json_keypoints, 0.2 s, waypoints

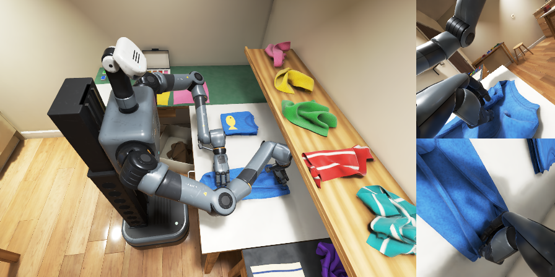R 704 -170 839, 37 -58 -73, 3 79 -62, 8, tips 17 36 123, 25 61 124, 6 60 124, -14 59 121. L 389 -131 839, 1 -38 -93, -4 93 -38, 19, tips 17 -29 123, 25 -64 125, 6 -64 125, -14 -64 121. Base. Camera 230 -573 1721, 13 63 -77, 99 -14 5
{"right": {"points": [660.0, -100.1, 925.8, 703.6, -181.0, 847.4, 704.5, -158.8, 830.0], "thumb": [17.5, 35.8, 122.6], "index": [24.7, 60.6, 124.0], "middle": [5.6, 60.5, 124.2], "ring": [-13.6, 58.8, 120.9]}, "left": {"points": [388.4, -86.0, 950.4, 388.5, -113.3, 832.0, 389.9, -149.1, 846.6], "thumb": [16.8, -29.0, 123.5], "index": [25.1, -64.1, 124.7], "middle": [5.6, -64.3, 124.7], "ring": [-14.1, -64.1, 120.9]}, "base": [0.0, 0.0, 0.000]}

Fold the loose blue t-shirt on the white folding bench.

{"right": {"points": [657.8, -100.0, 929.9, 702.7, -176.0, 847.0, 704.1, -147.9, 828.7], "thumb": [17.0, 31.6, 124.3], "index": [24.9, 62.1, 125.2], "middle": [5.6, 62.4, 124.5], "ring": [-13.9, 62.6, 120.9]}, "left": {"points": [388.6, -85.1, 952.5, 388.7, -105.2, 832.7, 390.1, -141.6, 844.9], "thumb": [16.7, -29.2, 123.5], "index": [24.9, -64.1, 124.7], "middle": [5.6, -64.1, 124.6], "ring": [-14.0, -63.4, 120.8]}, "base": [0.1, 0.0, 0.000]}
